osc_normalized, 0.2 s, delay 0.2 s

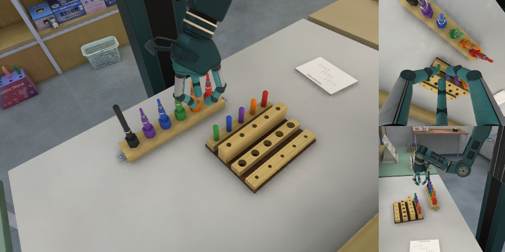R 410 -188 157, -1 0 -100, -7 100 0, 22, tips 0 -19 152, 16 10 152, -17 10 153. Camera 746 -411 546, -56 31 -77, 59 80 -11

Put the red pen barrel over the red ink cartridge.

[0.046, 0.213, -0.046, 0.010, -0.004, 0.216, 0.71, 0.000, 0.000, 0.000, 0.000, 0.000, 0.000, 0.000, 0.000, 0.000]
